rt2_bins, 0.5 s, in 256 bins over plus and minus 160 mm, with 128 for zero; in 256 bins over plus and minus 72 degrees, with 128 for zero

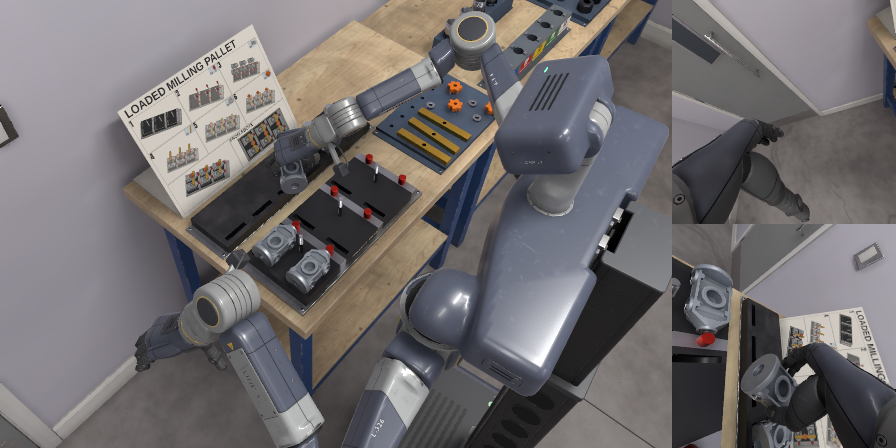R 596 -96 110, 25 -24 -94, 69 73 0, 48, tips 16 14 125, 23 78 125, 5 78 125, -10 42 56, -22 42 51. L 403 439 271, -13 7 -99, -93 -35 10, 96, tips 15 12 123, 21 -106 124, 4 -106 125, -13 -107 122, -28 -104 102. Base. Camera -4 662 1215, 31 -50 -81, -83 -56 3

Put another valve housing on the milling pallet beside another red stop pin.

0 102 134 131 128 128 93 165 128 128 128 128 128 128 128 128 128 128 128 128 128 128 128 128 128 128 128 128 128 0 128 128 128 128 128 128 128 128 128 128 128 128 128 128 128 128 128 128
